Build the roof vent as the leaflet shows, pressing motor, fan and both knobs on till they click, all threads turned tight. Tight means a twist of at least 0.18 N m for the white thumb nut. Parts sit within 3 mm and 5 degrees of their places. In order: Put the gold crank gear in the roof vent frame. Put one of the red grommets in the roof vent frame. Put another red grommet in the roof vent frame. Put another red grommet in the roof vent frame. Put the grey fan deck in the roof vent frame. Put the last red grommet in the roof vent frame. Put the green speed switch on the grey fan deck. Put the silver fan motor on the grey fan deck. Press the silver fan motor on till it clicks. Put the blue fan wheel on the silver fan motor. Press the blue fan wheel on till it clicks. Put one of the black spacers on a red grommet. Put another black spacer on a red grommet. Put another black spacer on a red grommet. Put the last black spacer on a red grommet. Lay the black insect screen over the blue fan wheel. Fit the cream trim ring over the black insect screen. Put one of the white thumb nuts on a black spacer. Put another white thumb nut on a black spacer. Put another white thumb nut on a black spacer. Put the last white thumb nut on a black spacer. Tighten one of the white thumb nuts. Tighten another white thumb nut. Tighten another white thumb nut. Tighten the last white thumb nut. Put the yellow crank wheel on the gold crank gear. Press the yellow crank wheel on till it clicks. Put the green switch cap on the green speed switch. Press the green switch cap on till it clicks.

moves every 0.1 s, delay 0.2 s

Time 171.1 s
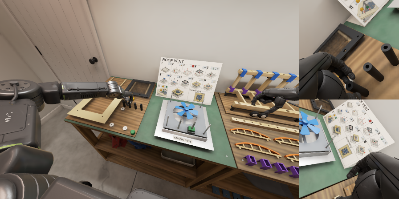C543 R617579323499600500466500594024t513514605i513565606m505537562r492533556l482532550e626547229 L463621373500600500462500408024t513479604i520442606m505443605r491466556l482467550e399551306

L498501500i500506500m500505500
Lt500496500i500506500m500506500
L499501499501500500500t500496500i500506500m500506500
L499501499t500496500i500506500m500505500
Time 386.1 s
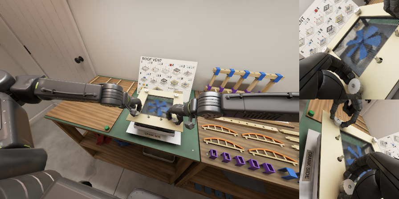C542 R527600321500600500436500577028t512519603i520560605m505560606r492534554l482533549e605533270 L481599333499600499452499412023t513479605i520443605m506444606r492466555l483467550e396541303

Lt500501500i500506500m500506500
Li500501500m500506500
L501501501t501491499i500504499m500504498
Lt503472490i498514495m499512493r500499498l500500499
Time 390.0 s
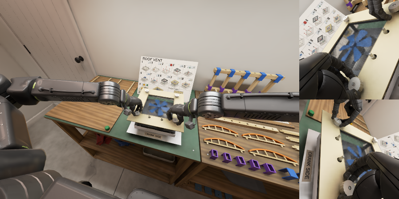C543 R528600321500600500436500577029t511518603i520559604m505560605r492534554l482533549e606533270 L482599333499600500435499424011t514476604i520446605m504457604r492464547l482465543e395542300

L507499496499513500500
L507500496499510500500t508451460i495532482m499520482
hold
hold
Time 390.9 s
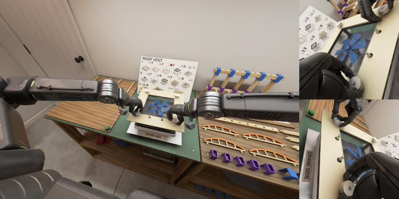C543 R528600321501600500436500577029t511517604i520558604m505560605r492534554l482533549e607533269 L482599333499600499425499434006t517475604i519446606m504468596r492464547l482465543e394542299

L504500502500497500500t502501500i500501500m501495504
L502500503500495500500t503502500i501500500m500494504
L500500504500495500500t503501499i501499499m500494502
L500500503500496500500t503500499i500497499m500494502
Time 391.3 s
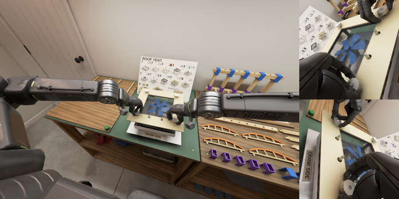C542 R527600321500600500436500577028t511519603i520560604m505560605r492534554l482533549e606533270 L482599333499600500426499433006t514477604i519445606m504471595r492464547l482465543e394542300

Lt502502500i500494500m501489504r500501501l500500501
Lt499506500i500491500m502473508
Lt497506500i500494500m500466509r500500504l500501503
Lt497503501i501499500m500464509r500501504l501503504
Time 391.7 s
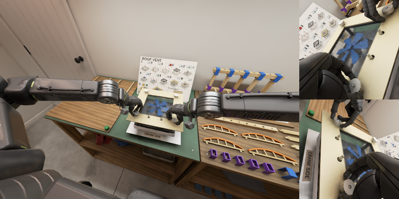C542 R527600321500600500436500577028t511519603i520560604m505560605r492534554l482533549e605533270 L481599334499600500429499429016t517481604i519441606m504464596r492465547l482465543e393542300

Lt498499501m499467507r500501506l501502505
L501502501t499498500m500494502l500500503
Lt499498500i500501500m501509500r500501504l500500502
Lt499493500i500506500m501504500l500500502
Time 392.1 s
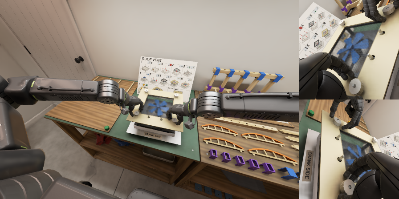C542 R527600321500600500436500577028t511519603i520560604m505560605r492534554l482533549e605533270 L481599334499600500429499429041t514485605i520438606m504425605r492466552l482468548e393542300

L500500499t499495500m501505500
Lt500495500i500506500m500505500
Lt500501500i500506500m500505500
Li500506500m500506500
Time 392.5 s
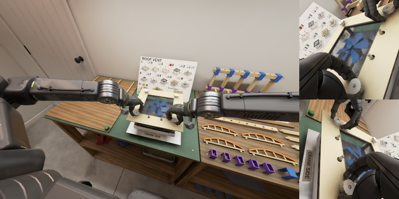C542 R527600321500600500436500577028t511519603i520560604m505560605r492534554l482533549e605533270 L481599334499600499429499429031t513480605i520442606m505432605r492467555l482467550e393542300

Li500502500m500505500
Lm500505500
Lm500506500
L501501500m500506500
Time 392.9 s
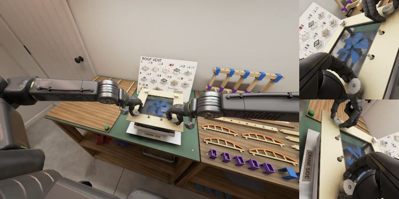C542 R527600321500600500436500577028t511519603i520560604m505560605r492534554l482533549e605533270 L481599333499600500429499429025t512481605i521446606m505440606r492467555l482467550e393542300

L501501500500501500500m500506500
Lm500506500
L501500500m500506500
L501500500500502500500m500506500
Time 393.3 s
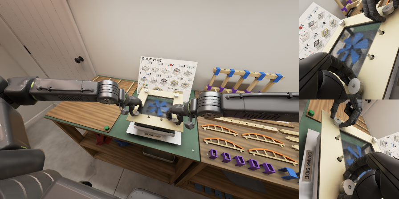C542 R527600321500600500436500577028t511519603i520560604m505560605r492534554l482533549e605533270 L481599333499600500429499430022t512481605i520445606m505447606r492467555l482467550e393542300

Lt500497499i499504499m500501499
L501500499500502500500t502478494i498512496m499509495r500499499l500500499
Lt505462482i497521491m499517489r500500497l501500498
Lt505461480i497522490m499519488
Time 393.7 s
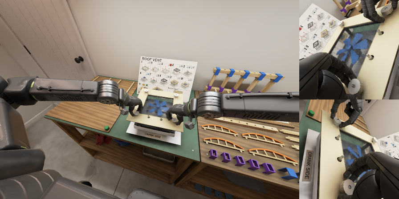C542 R527600321500600500436500577028t511519603i520560604m505560605r492534554l482533549e605533270 L481599333499600500428499431020t512481605i520446606m505451606r492467555l482467550e393542300

L501500500500501500500t504464482i495521491m500516491l501499498
Lt505461479i495524489m501515491r500500498l501500498
Lt504465482i502523490m501514492r500500498
Lt504461478i502525488m501516490r500500498l500500498
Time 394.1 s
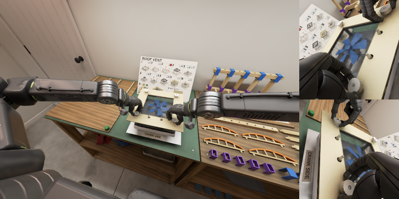C542 R527600321500600500436500577028t511518603i520559604m505560605r492534554l482533549e605533270 L481599333499600500427499431014t513477604i514447605m503454604r492467553l483467548e393542299

Lt505458475i499527487m501517489r500500498l500500498
Lt505457473i497528486m501517489r500500498
Li496529485m499488502
Lm499488503
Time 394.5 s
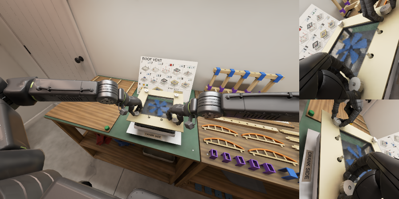C542 R527600321500600500436500577029t511518603i520559604m505560605r492534554l482533549e606533270 L481599333499600500427499431007t514475604i519446606m504465598r492467550l482467545e393542299

Lt510463476i495529485m499487504
Lt510476480i496523487m500487502
Lm500489502
hold
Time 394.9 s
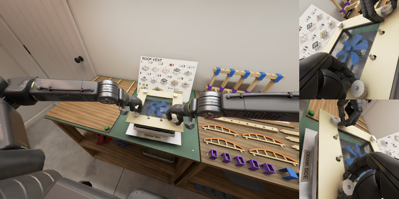C543 R527600321500600500436500577029t512519603i521559604m505561606r492534554l482533549e605532270 L481599333499600500427499432000t513446590i519456602m503451601r492467549l482467545e393542299

L500499499
hold
hold
L500499499
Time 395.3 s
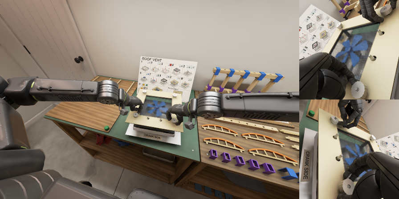C543 R527600321500600500436500577029t512519603i521559604m505561606r492534554l482533549e605532270 L482599333499600500427499432000t512442587i519457602m503440603r492467549l482467545e393542299

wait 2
L501494500
L501489502
L501485502
L501484501
Lm500500501
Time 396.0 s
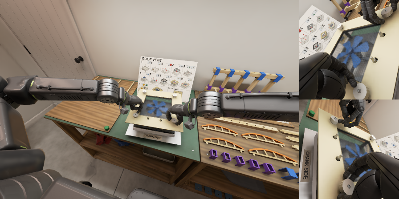C542 R527600321500600500436500577029t512519603i521559604m505561606r492534554l482533549e605533270 L482597334499600500427499432000t512442586i518463598m503440603r492467549l482467545e393541299

L501493501m500499501
Lm500499501
Lm500499501
hold
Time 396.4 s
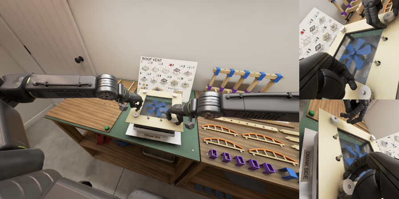C542 R527600321500600500436500577029t512519603i520559604m505561606r492534554l482533549e605533270 L482594334499600500427499432000t512441586i517465598m503440604r492467549l482467545e393540299

hold
L500501499500496500500t501516512i502489505m502504500r500500505l500500504
L499501498500491500500t496542518i504473508m502498500
L498501496500487500500t497541517i504474507r499499504
L498500495500486500500t501533510r499499503l500500502
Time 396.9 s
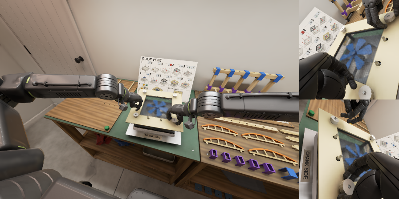C542 R527600321500600500436500577029t512519603i520559604m505561606r492534554l482533549e605533270 L482594333499600500429499429000t511452594i519456602m504441605r492467553l482467548e393541299

L498500495500485500500r500500501
L499500495500485500500i499498500r500500501l500500501e502494502
L498500496500485500500
L498501496500486500500
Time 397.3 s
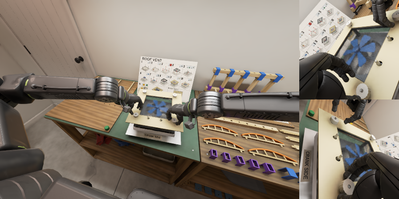C542 R527600321500600500436500577029t512519603i520559604m505561606r492534554l482533549e605533270 L481594332500600500439500420033t511483604i521438605m505437605r492466555l482467549e393540299

L499504497500490500500t501500501
L500507498
L501511499
L501512500
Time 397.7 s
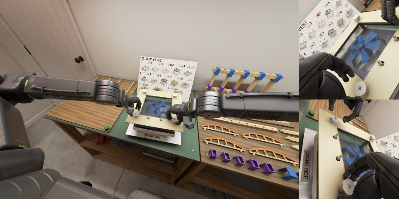C542 R527600321500600500436500577029t512519603i520559604m505561606r492534554l482533549e605533270 L480595331500600500452500412035t512484605i520437605m505437605r492466555l482467550e394539300

L501512501
L501510501
L501507501
hold
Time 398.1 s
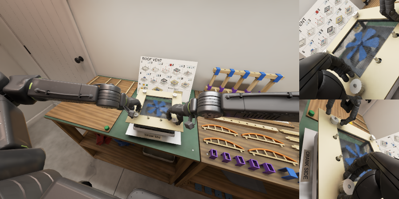C542 R527600321500600500436500577029t512519603i520559604m505561606r492534554l482533549e605533270 L480598330500600500452500412034t512484605i520437605m505437605r492466555l482467550e395541301

hold
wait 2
Lt500494500i500505500m500504500
hold
Lt500494500i500505500m500504500
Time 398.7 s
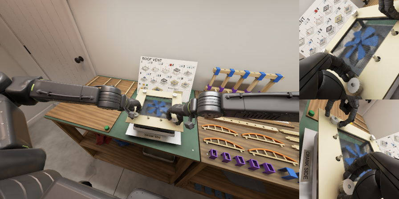C542 R527600321500600500436500577029t512519603i520559604m505561606r492534554l482533549e605533270 L480599331500600500452500412034t512484605i520437605m505437605r492466555l482467550e395541301

Lt500494500i500505500m500504500
Lt500495500i500505500m500504500
Lt500500499i500505500m500504500
Li499501499m500504500
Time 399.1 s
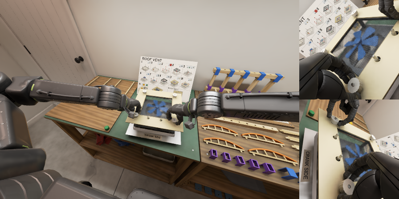C542 R527600321500600500436500577029t512519603i520559604m505561606r492534554l482533549e605533270 L480599331500600500452500412022t512478605i520444605m505442605r492466555l482467550e395541301

Li499500499m500504500
Lm500504500
Lm500505500
Li500499500m500502500
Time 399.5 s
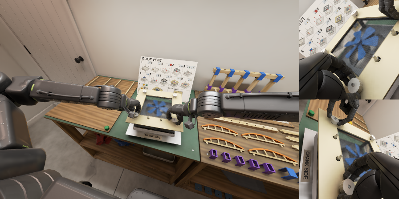C542 R527600321500600500436500577029t512519603i520559604m505561606r492534554l482533549e605533270 L480599331500600500452500412020t512478604i520444605m505447605r492466555l482467550e395541301

Lt502483495i499508498m500507496r500500499l500500499
Lt504468487i498516495m499514492r500500497l501500498
Lt506460478i497521492m499519488
Ll501500498
Lt507460475i497523490m500517490r500500498l501500498
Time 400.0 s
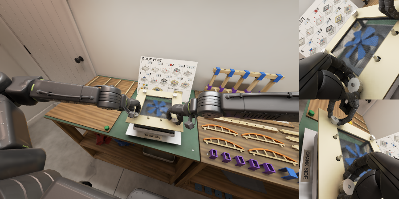C542 R527600321500600500436500577029t512519603i520559604m505561606r492534554l482533549e605533270 L480599331500600500452500412014t512475604i520445605m504451604r492466554l482467548e395541301

Lt507459473i498525488m500518489r500500498
Lr500500498l500500498
Lr500500498l500500498
hold
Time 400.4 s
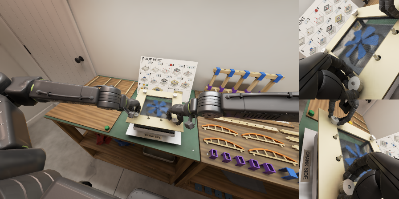C542 R527600321500600500436500577029t512518603i520559604m505561606r492534554l482533549e606533270 L480599330500600500452500412012t512473603i520444605m504453604r492467551l483467546e395541301

Li498526488m500517489r500500498l500499498
hold
L503499501500501500500
hold
L504499500500502500500r500499499l500499499
L504499500500502500500
